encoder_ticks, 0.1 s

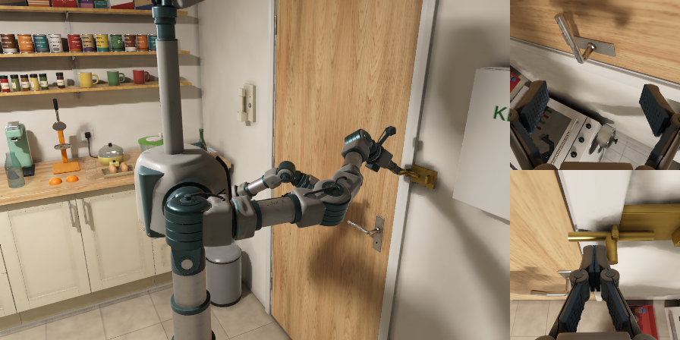R joints 88 -6 -70 57 -141 62 45, 707 159 1309, 78 30 -55, 36 -93 0, 0. L joints 12 40 -3 121 -145 65 104, 553 319 1135, 84 -16 -52, 51 -10 86, 96. Torso joints 523. Base. Camera 70 -991 1735, 13 94 -33, 99 -13 0
3051,1976,1253,2700,442,2756,2558,0,2185,2502,2010,3425,396,2782,3230,96,523,0,0,2048

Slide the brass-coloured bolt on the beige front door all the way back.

3046,2006,1258,2717,452,2752,2543,0,2215,2455,1996,3373,361,2824,3289,96,523,0,0,2048
